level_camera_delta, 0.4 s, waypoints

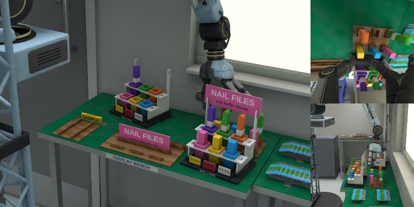R 233 691 1507, 9 97 -22, 90 -17 -40, 34, tips 0 -30 176, 30 125 157, 0 28 178, -30 122 159. Camera 1605, 1 41 91, 100 -2 0

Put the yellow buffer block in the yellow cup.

R501521500501501501499t500500500i500501500m500500500r500503498
